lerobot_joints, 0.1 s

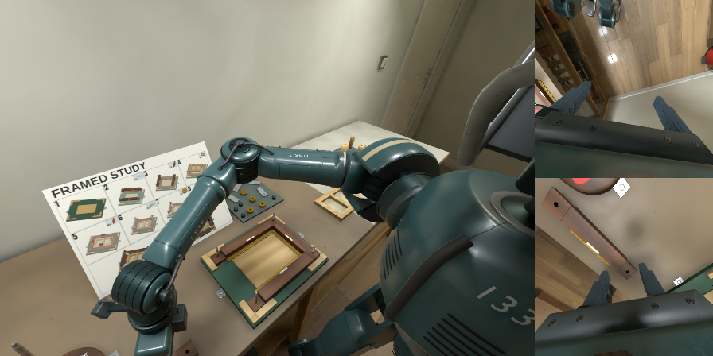R joints 90 23 -102 82 -88 79 58, 512 -96 883, -1 -1 -100, 0 -100 1, 52. L joints -20 123 29 124 119 -78 45, 349 290 1057, 0 0 -100, 0 100 0, 110. Torso joints 382. Base. Camera 398 130 1432, -20 -79 -57, -98 20 6
{"right_j1.pos": 89.9, "right_j2.pos": 23.3, "right_j3.pos": -101.9, "right_j4.pos": 81.6, "right_j5.pos": -88.2, "right_j6.pos": 78.9, "right_j7.pos": 58.1, "right_grip.pos": 47, "left_j1.pos": -19.7, "left_j2.pos": 122.7, "left_j3.pos": 29.3, "left_j4.pos": 123.7, "left_j5.pos": 119.0, "left_j6.pos": -78.2, "left_j7.pos": 44.5, "left_grip.pos": 100, "t1.pos": 381.8, "forward.pos": 0.0, "left.pos": 0.0, "turn_left.pos": 0.0}

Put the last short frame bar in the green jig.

{"right_j1.pos": 88.4, "right_j2.pos": 15.5, "right_j3.pos": -100.8, "right_j4.pos": 68.3, "right_j5.pos": -87.6, "right_j6.pos": 79.3, "right_j7.pos": 35.8, "right_grip.pos": 47, "left_j1.pos": -19.6, "left_j2.pos": 122.7, "left_j3.pos": 29.3, "left_j4.pos": 123.7, "left_j5.pos": 119.1, "left_j6.pos": -78.2, "left_j7.pos": 44.5, "left_grip.pos": 100, "t1.pos": 381.8, "forward.pos": -0.2, "left.pos": -0.1, "turn_left.pos": 0.0}
